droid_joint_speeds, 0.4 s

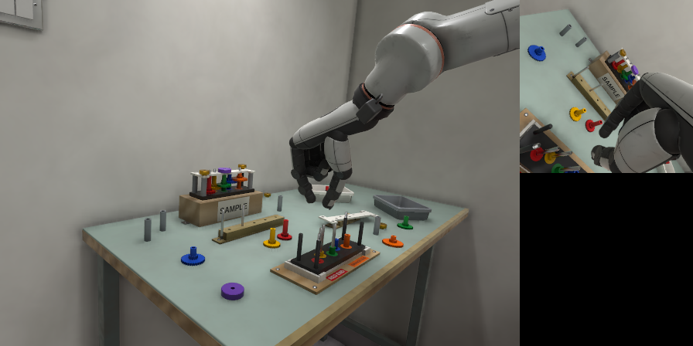R joints -42 -13 118 -35 40 -1, 480 304 928, 25 -18 -95, 74 67 7, 4, tips 21 48 176, 22 84 178, 9 62 106, -14 57 94, -30 55 85. Torso joints 302. Base. Camera -83 515 1065, 97 -16 -17, -15 -99 7

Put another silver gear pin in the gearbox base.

[-0.08, 0.64, -0.64, -0.20, 0.09, 0.24, 0.97, 0.000, 0.000, 0.000, 0.000, 0.000, 0.000, 0.000, 0.000, 0.000, 0.000, 0.000, 0.000, 0.000, 0.000, 0.000, 0.000, 0.000, 0.000, 0.000]
